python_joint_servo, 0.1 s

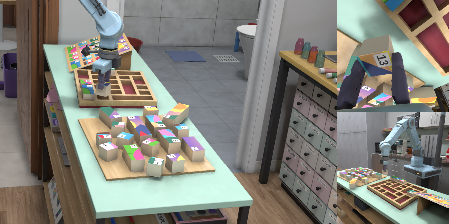R joints -23 42 -13 98 0 50 9, 580 130 106, -1 0 -100, 33 94 0, 38. Torso joints 485. Base. Camera 678 -1659 763, 6 92 -39, 99 -3 10
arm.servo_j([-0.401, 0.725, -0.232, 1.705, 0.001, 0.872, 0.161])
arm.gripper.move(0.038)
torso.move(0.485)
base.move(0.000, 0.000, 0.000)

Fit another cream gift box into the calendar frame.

arm.servo_j([-0.521, 0.786, -0.342, 1.602, 0.081, 0.949, 0.464])
arm.gripper.move(0.033)
